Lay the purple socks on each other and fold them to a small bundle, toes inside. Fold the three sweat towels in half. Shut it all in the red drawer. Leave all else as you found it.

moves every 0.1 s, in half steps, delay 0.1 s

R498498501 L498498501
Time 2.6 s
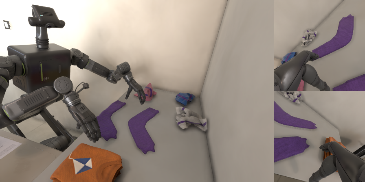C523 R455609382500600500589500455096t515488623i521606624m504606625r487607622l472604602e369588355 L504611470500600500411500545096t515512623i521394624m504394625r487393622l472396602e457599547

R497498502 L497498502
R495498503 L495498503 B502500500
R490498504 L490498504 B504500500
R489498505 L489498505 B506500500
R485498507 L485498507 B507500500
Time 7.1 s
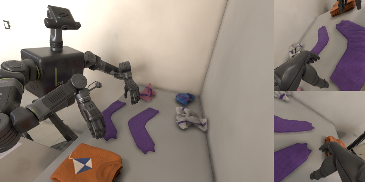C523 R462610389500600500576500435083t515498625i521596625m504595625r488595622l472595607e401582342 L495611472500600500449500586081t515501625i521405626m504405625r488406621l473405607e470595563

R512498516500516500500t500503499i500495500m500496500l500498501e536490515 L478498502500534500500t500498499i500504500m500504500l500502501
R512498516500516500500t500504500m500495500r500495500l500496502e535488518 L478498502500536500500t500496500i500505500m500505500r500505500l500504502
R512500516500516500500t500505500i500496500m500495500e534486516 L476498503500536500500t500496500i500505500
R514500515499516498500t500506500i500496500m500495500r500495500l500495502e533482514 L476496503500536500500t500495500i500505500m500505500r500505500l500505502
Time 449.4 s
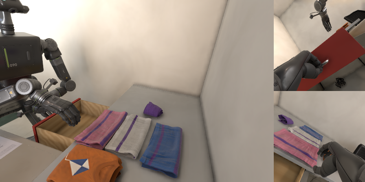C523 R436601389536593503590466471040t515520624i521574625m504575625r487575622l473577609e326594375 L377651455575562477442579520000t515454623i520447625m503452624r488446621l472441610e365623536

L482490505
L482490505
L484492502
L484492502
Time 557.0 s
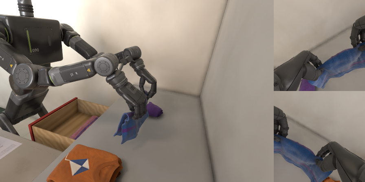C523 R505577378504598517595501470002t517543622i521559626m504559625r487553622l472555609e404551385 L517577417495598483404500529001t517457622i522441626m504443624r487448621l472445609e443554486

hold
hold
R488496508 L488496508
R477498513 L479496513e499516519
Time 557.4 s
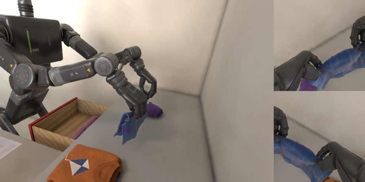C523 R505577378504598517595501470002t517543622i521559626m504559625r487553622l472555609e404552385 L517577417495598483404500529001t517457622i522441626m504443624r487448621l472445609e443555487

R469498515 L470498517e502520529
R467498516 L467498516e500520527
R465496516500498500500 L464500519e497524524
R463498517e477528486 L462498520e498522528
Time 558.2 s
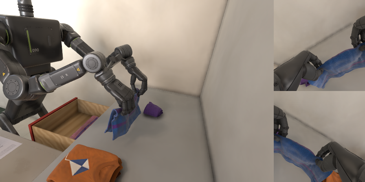C523 R491577384505598517595500470002t517543622i521559626m504559625r487553622l472555609e393563379 L504577424495598483404500529001t517457622i522441626m504443624r487448621l472445609e443564501

R451500525500500500500e469526486 L450500527e506508548
R449502525 L448500528e498514542
R448500528 L448500528e491520534
R444500529500498500500 L444502529
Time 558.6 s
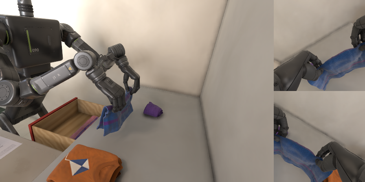C523 R482578389505598517595500470002t517543622i521559626m504559625r487553622l472555609e387569377 L494578429495598483404500529001t517457622i522441626m504443624r487448621l472445609e443567510

R442502530 L442502530
R440502530 L441502532
R439502533501500502500 L439502533501500502500
R437504533 L437504535
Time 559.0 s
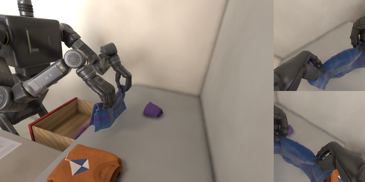C523 R470579395505598517596500471002t517543622i521559626m504559625r487553622l472555609e380575376 L483579435495598483404500529001t517457622i522441626m504443624r487448621l472445609e439572516

R435508536 L435506536501500504500
R434510536501500504500 L434510536
R432512537 L434512538
R434512536 L434514536m500505498
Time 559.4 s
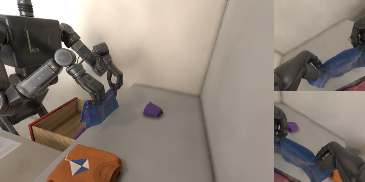C523 R457580402504598517596501470002t517543622i521559626m504559625r487553622l472555609e373580377 L470580442493598483404499529001t517457622i522441626m504443624r487448621l472445609e435578522

R434514538501500502500 L434514536501500504500e477518536
R435514536501500504500r500499500 L435516536
R437518535 L437518535
R439520533 L439520533501502504500
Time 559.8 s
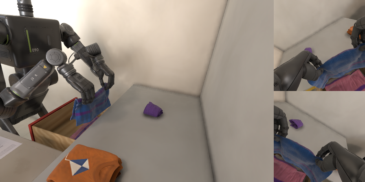C523 R444584409503598518595503470002t517542622i521559626m504559625r487553622l472555609e365585378 L457584450492598484404497529001t517458622i522441626m504443624r487448621l472445609e429582530

R441524532501500504500 L439522533
R441528532 L441528532
R443532531 L443532531502500501500
R444532531501498502500 L446534530503500503500
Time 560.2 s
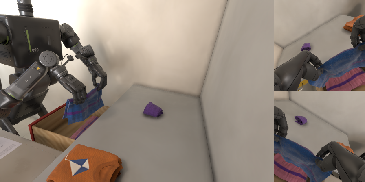C523 R433589416501598518595504470002t517542622i521559626m504559625r487552622l472555609e355590380 L445589456491598484405496530001t517458622i522441626m504443624r487448621l472445609e422586537

R450534527501498504500 L450534527
R455536524l500499500 L455536524
R461536522501500504500 L460536520501500502500
R464534519 L464534519501500504500
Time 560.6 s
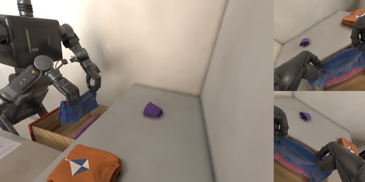C523 R423596421500598518596506471002t517542622i521559626m504559625r487552622l472555609e345593382 L435596461489598485405494530001t517458622i522441626m504443624r487448621l472445609e414588545

R469532515501500504500 L469532515501500504500
R474530512 L472532512501500504500e479500529
R478530511501500504500e472502498 L478530511501500504500
R480530510e472500498 L479528508501500504500
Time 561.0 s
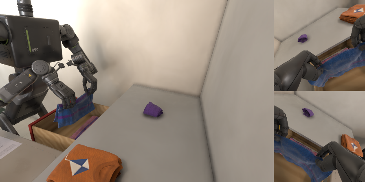C523 R416603424498598519595508471002t517542622i521559626m504559625r487552622l472554609e338594382 L429603464487598486405492529001t517458622i522441626m504443624r487448621l472445609e409588550

R483528507501500504500 L483528507501500504500
R483528505501500504500 L485526505e469506513
R487526504 L487526506501500504500e468508511
R487524504501500502500 L488524503e476504509
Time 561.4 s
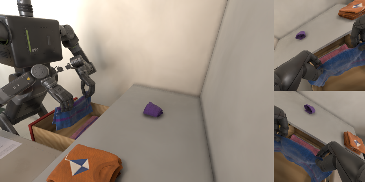C523 R413609426495598520595510471002t517542622i521559626m504559625r487552622l472554609e333594382 L425608466485598486405489529001t517458622i522441626m504443624r487448621l472445609e404589553

R490522503501500502500 L490522503
R492520500501500504500 L492520502501500502500
L496512501
hold
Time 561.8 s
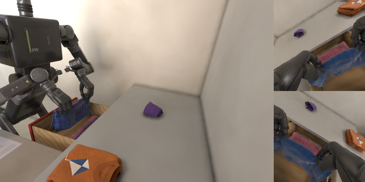C523 R410613426494598520595512471002t517542622i521559626m504559625r487552622l472554609e330593382 L423613467483598487405488529001t517458622i522441626m504443624r487448621l472445609e401589555

R502500499 Ll500501500
hold
hold
hold
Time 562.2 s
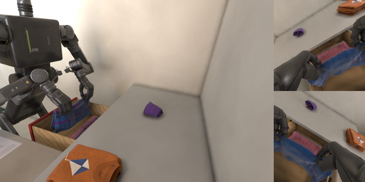C523 R410613426494598520595512471002t517542622i521559626m504559625r487552622l472554609e330593382 L423613467483598487405488529001t517458622i522441626m504443624r487448621l472446609e401589555

hold
R506500498 L505500496
Li498514495
hold
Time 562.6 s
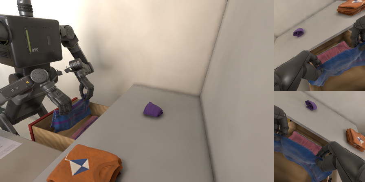C523 R411613426494598520595512471002t517542622i521559626m504559625r487552622l472554609e330593382 L423613466483598487405488529001t517458622i522441626m504443624r487448621l472446609e401589555

L502500499
Li500515495
hold
R501500498
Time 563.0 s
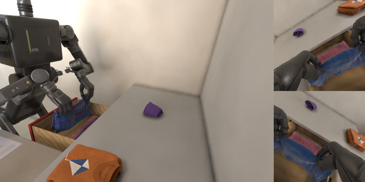C523 R411613426494598520595512471002t517542622i521559626m504559625r487552622l472554609e330593382 L423613466483598486405488529001t517458622i521441626m504443624r487448621l472446609e401589555

Lr500501500
hold
hold
hold
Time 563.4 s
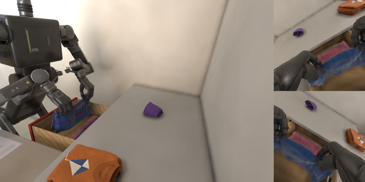C523 R411613426494598520595512471002t517542622i521559626m504559625r487552622l472554609e330593382 L423613466483598487405488529000t517458622i522442626m504443624r487448621l472446609e401589555

hold
hold
hold
hold
